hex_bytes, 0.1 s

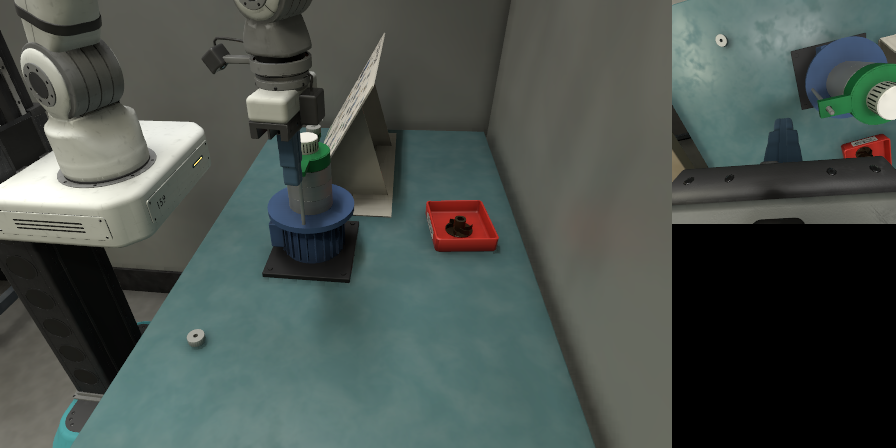R -66 271 504, 0 100 0, 27 0 96, 0. Base. Camera 491, -2 57 82, 100 3 0

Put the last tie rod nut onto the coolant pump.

85B7A986E8007FF728B7D800800800
